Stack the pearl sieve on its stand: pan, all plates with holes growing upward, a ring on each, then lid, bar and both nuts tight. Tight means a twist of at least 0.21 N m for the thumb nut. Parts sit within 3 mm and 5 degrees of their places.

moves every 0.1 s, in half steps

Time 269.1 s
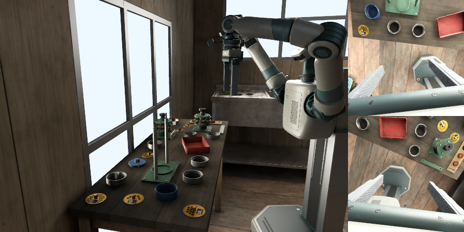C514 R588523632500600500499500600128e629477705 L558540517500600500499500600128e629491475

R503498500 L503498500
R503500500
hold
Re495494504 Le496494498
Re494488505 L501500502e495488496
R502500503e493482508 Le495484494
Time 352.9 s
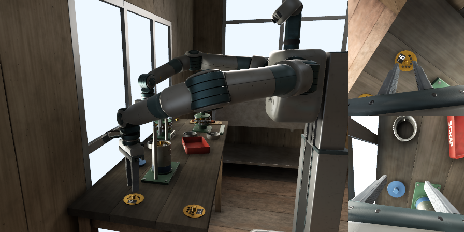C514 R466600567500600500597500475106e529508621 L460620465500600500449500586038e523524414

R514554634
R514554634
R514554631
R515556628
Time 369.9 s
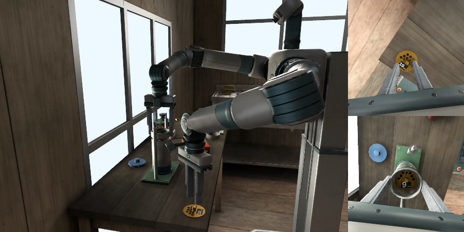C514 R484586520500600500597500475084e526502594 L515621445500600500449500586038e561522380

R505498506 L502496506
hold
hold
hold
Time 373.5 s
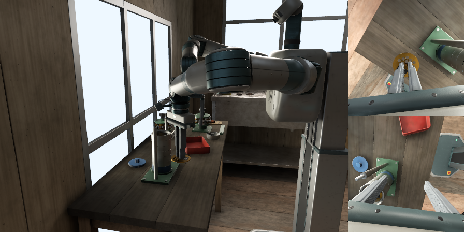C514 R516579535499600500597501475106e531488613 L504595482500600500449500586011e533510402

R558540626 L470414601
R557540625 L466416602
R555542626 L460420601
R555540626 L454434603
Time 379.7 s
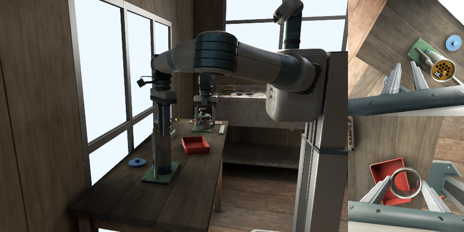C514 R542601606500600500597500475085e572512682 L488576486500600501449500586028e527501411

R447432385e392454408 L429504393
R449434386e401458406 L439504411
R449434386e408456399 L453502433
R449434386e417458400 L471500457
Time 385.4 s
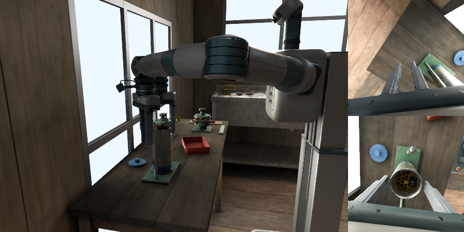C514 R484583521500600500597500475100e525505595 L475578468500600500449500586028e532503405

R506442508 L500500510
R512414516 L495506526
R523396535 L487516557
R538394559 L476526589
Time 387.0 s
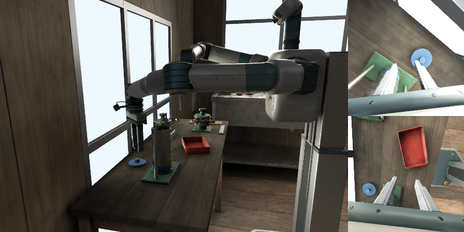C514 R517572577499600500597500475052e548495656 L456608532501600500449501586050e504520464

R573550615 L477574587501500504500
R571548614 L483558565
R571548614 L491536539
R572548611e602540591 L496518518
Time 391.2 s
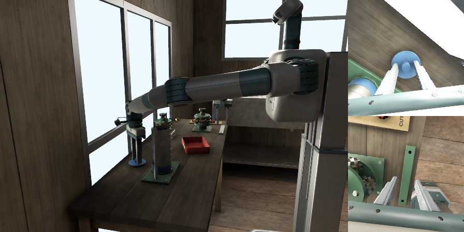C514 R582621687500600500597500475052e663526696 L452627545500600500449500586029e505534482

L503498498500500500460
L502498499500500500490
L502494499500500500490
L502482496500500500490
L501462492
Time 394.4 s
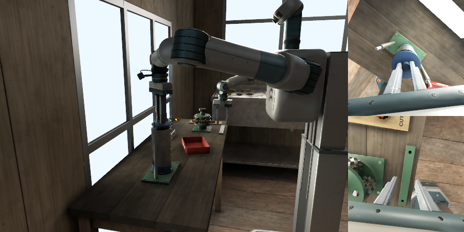C514 R582621687500600500597500475052e663525696 L485573521500600500449500586022e512496441

hold
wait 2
L500498497
hold
hold
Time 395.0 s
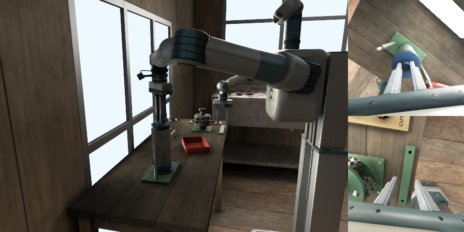C514 R582621687500600500597500475052e663525696 L484573521500600500449500586022e512496441

R502514496 L502500496
R501530494 L502502496
R502544496 L503508498
R500548497 L502512499
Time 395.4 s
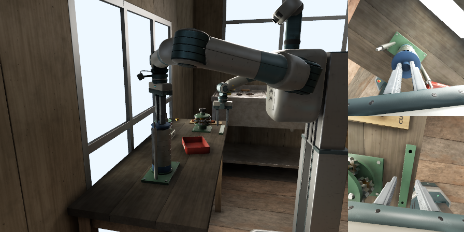C514 R582625687500600500597500475052e661525696 L484573521500600500449500586022e512496441

R502540499 L502514499
R502528499 L502512499
hold
hold
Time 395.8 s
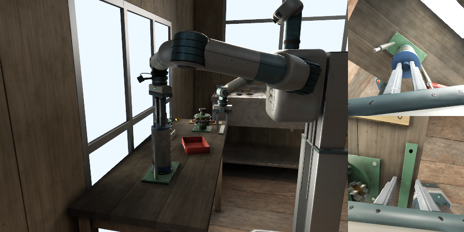C514 R582631687500600500597500475052e658525697 L484576521500600500449500586022e512498441

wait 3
R500498497
R501496494
hold
hold
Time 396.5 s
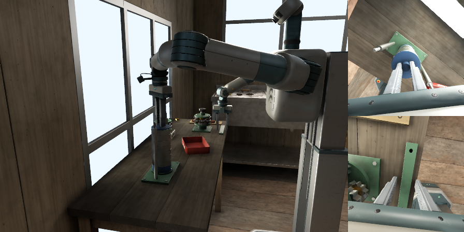C514 R582631687500600500597500475052e658525697 L484576521500600500449500586022e512498441

R500498497
hold
hold
R502498499500500500460 L500498497500500500517
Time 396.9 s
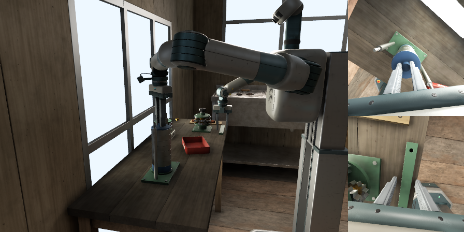C514 R582631687500600500597500475052e658525697 L484576521500600500449500586027e512498441

R502498499500500500460
R502496499500500500460
R502496499501500502473
hold
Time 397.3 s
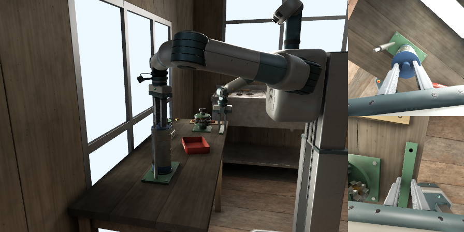C514 R582631687500600500597500475027e658525697 L484576521500600500449500586039e512498441

hold
R499488496 L503488498
R496472488 L502470496
R485456469 L501446487
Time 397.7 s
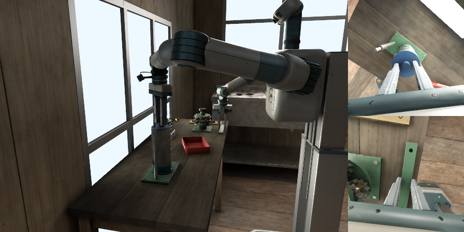C514 R582629686500600500597501475027e659525697 L484573521500600500449500586039e512497441

R469444441 L497422470
R452438414 L492418442
R440438395 L486428406e536470434
R434440387 L480450378
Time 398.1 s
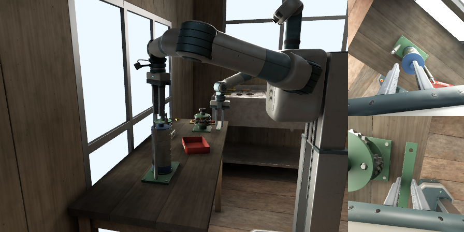C514 R574619673499600501597501475027e652524698 L482561511500600500449500586039e516492435

R433440383 L477472361
R432440381 L476494356
R432442381e365478505 L476512356500500500500e529518439
R433442383e357470498 L477528361e547532416
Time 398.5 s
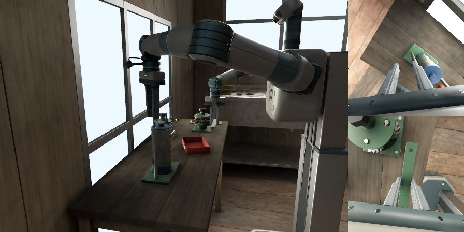C514 R562610653499600501597501475027e633523700 L478560488500600500449500586039e524494418

R433442385 L480542368e545538422
R435442384 L483546386e539540434
R433440383 L487540415
R433442383 L492526446
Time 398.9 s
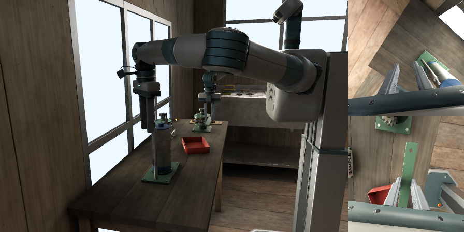C514 R551601634500600501597501475027e608516698 L475567470500600501449500586039e531499407

R435442384 L497512472
R435442384
R433442383e360454432
R433442383e366452422
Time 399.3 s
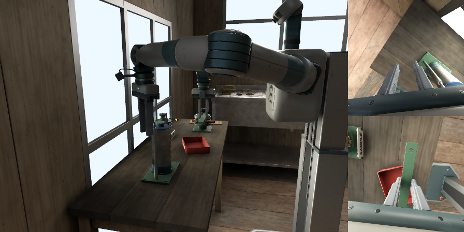C514 R540592615500600501597500475027e584510689 L475569468500600500449500586039e532501405

R433442383e374452416
R433442383e382456411
R433442383e391458406
R435442384e400458402
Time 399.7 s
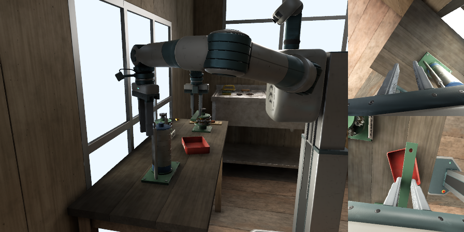C514 R528582595500600501597500475027e564502674 L475569468500600500449500586039e532500405

R435442384e408462399
R435440384e415462394
R435442384e422468394
R435442384e428468389
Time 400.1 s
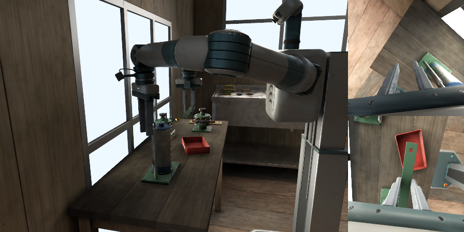C514 R517573576500600501597500475027e549495656 L475568468500600500449500586039e533500405

R435442384e435472389
R433442385e442472384
R433442385e448474382
R435450384e452480377
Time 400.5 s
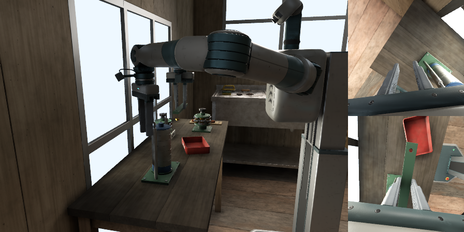C514 R505564556500600501597500475027e539490637 L475569468500600500449500586039e533500405

R432462381e455492374
R431476379e457502368
R430488378e461512362
R431496382e468516362
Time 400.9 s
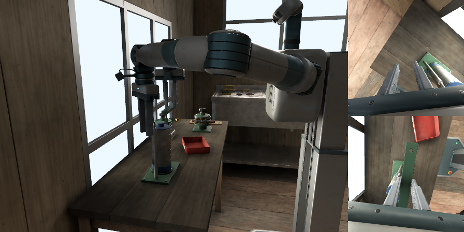C514 R495560539501600501597500475027e532489615 L475569468500600500449500586039e532500405

R437504390e474522367
R449510411e483524389
R466520440
R482522469
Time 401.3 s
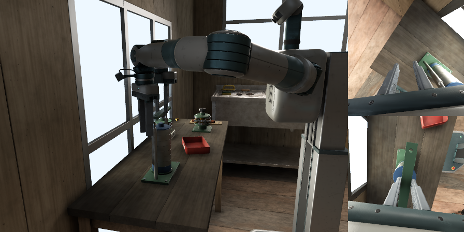C514 R485562521500600501597500475027e528492596 L474569467500600500449500586039e532500405

hold
hold
hold
hold
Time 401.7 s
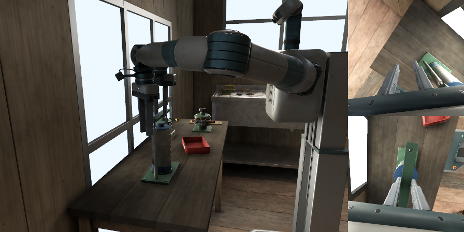C514 R485564521500600500597500475027e528493594 L475568468500600500449500586039e532500405

hold
hold
R502498503
R502498506 L505496506
hold
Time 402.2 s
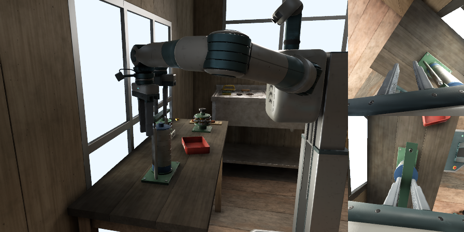C514 R484564521500600500597500475027e528493594 L475569468500600500449500586039e532500405

R504496505
hold
hold
R503496500
R500498500500498500500
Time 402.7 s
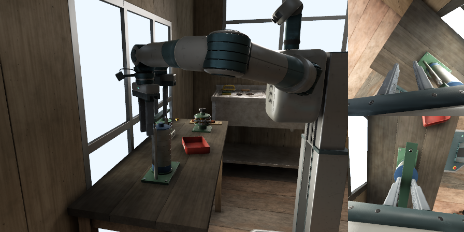C514 R484564521500600500597500475027e528493595 L475568468500600500449500586039e532500405

hold
R501502502
R504504502
R504508502
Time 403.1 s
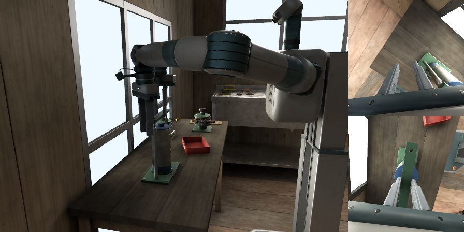C514 R484565521500600500597500476027e528494594 L475568468500600500449500586039e532500405

R504508502
R504508502
hold
hold
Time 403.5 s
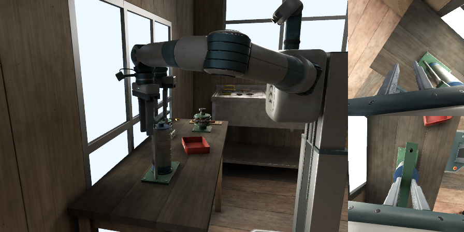C514 R484566521500600500597500476027e527495594 L475568468500600500449500586039e532500405

hold
hold
R503508500
R503520500
R501528502
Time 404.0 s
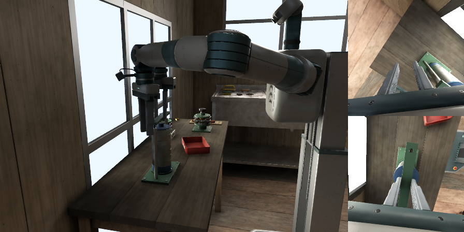C514 R484568521500600500597500476027e527496594 L475568468500600500449500586039e532500405

R502526503
R502516503
R502508503498500501517
hold
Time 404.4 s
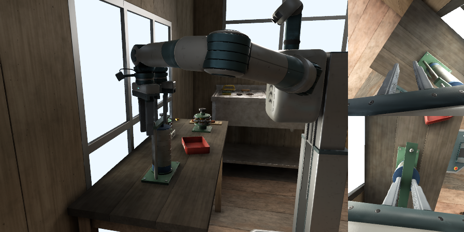C514 R484572521500600500597500476044e527498595 L475568468500600500449500586039e532500405

R504500502500500500500
hold
R503496500
R504482502
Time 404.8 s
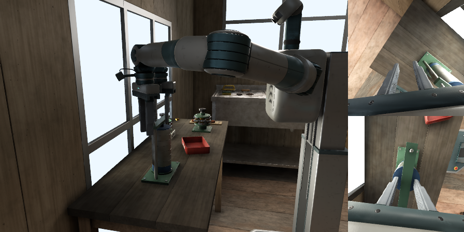C514 R484572521500600500597500476044e527498595 L475568468500600500449500586039e532500405

R503466508
R506452525
R510446547
R515452578
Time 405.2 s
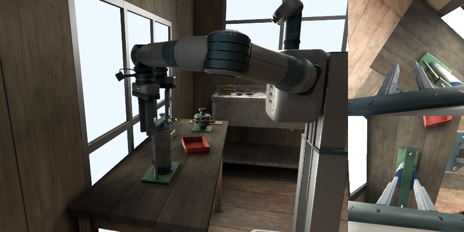C514 R484567523500600500597500476044e528494598 L475568468500600500449500586039e532500405

R520464605
R521478623
R524490631
R524502631e530498615
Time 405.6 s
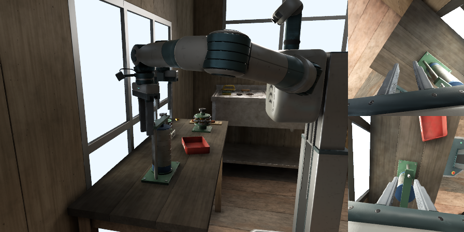C514 R487561542499600500597501476044e531491616 L475568468500600500449500586039e532500405

R524510631
R522516625
R523518615
R518516591
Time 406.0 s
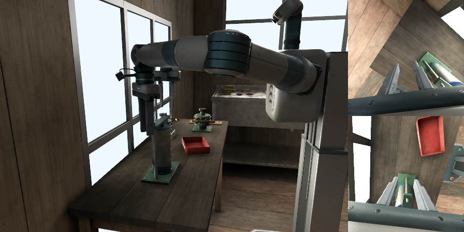C514 R490563560499600500597501476044e537492635 L475568468500600500449500586039e532500405

R513512565
R509506536
hold
hold
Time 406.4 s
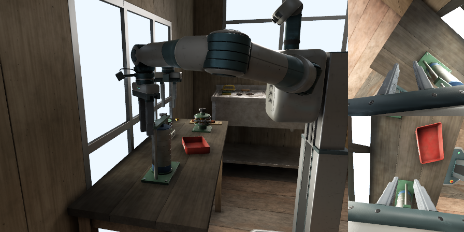C514 R492565571500600500597500476044e540493642 L475568468500600500449500586039e532500405

hold
hold
hold
B503497504
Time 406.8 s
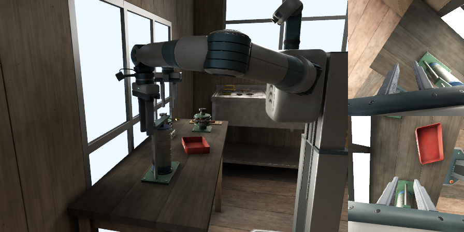C514 R492565571500600500597500476044e540493642 L475568468500600500449500586039e532500405

B512490514
B524480527
B534471539
B540466545
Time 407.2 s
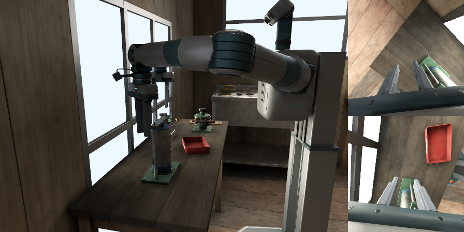C514 R479565568500600500599500485044e524494643 L472568464500600500441500581039e534500407

B541466545
B536470540
B526478530
B513489517
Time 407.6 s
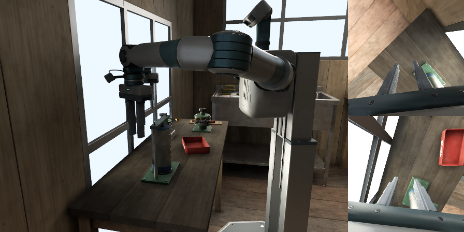C514 R464566566500600500600500495044e498493644 L467569462500600500433500574039e537500410

hold
hold
hold
hold
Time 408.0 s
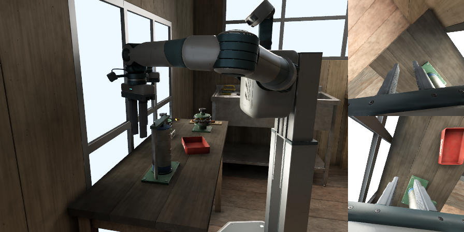C514 R465565564499600500600501496044e497493643 L469568460499600500433499574039e538500409

hold
hold
hold
L506496501
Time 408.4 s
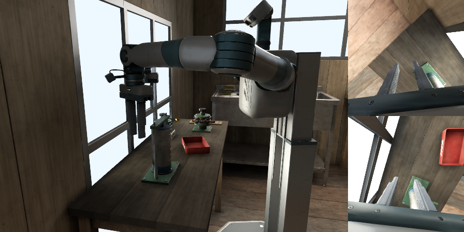C514 R464565565500600500600500496044e497493643 L468568460500600500433500574039e537500410

hold
hold
hold
hold
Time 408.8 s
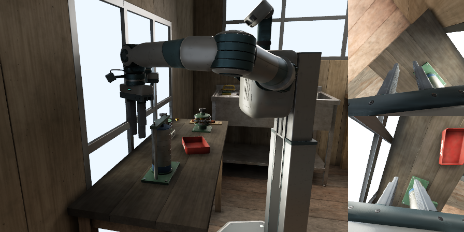C514 R464565564500600500600500496044e497493643 L468568460500600500433500574039e537500410

R504498505 L503498500
R507502520 L503496488
R511506542 L505492469
R517514577 L504488438
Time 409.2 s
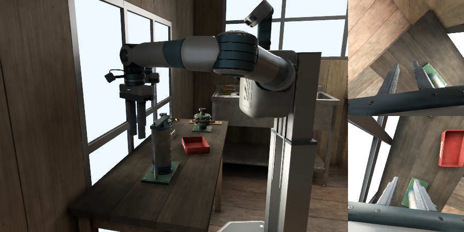C514 R465566568500600500600500496044e498494646 L468568457500600500433500574039e538501409

R524520607499502498500 L504486410
R528526629 L503484396
R531528636500502500510 L504484398
R530528639e560522615 L504488418
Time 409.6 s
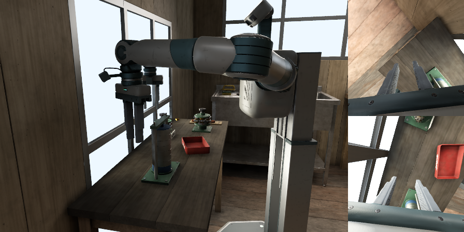C514 R468570586500600500600500495055e504497663 L468566443500600501433500574039e545503404

R532528641500502500500e567520612 L503490440
R532526641 L503494468
R532528641
R532528641
